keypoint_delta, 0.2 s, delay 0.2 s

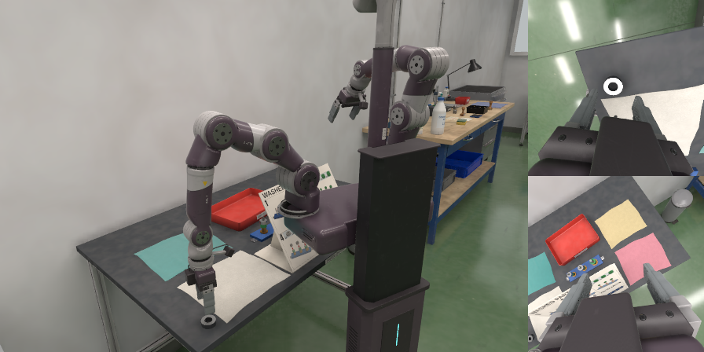R 300 294 1460, -24 84 48, 90 1 44, 94. L -194 688 861, 0 100 0, -43 0 90, 63. Base. Camera 761, -1 34 94, 100 4 0

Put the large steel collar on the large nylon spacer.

R493499496501500500501499500 L495503497501500500501500500 B501497503
